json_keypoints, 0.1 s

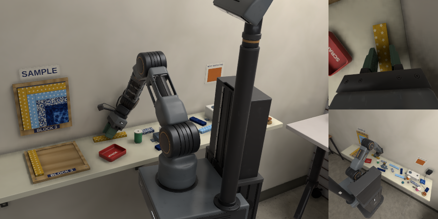R 240 -460 908, 57 7 -82, 13 -99 0, 30. Base. Camera 434 944 1697, -29 -86 -42, -95 30 4
{"arm": {"points": [171.5, -468.5, 1006.7, 236.6, -434.7, 908.5, 243.0, -484.5, 908.3]}, "base": [0.0, 0.0, 0.000]}

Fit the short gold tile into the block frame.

{"arm": {"points": [171.4, -467.5, 1017.1, 237.0, -436.4, 918.7, 242.6, -482.7, 918.9]}}
